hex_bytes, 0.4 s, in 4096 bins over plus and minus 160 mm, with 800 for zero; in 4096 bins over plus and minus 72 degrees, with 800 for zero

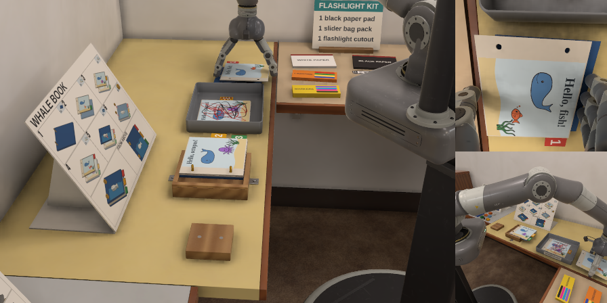R 51 766 1770, -2 100 -9, -99 -1 11, 152, tips 0 -91 176, 30 90 178, 0 89 178, -30 90 178. Base. Camera 804, -1 52 85, 100 1 0

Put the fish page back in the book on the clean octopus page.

8008008008008008000DE80085D7FD8007988038007A180380079D803800800800
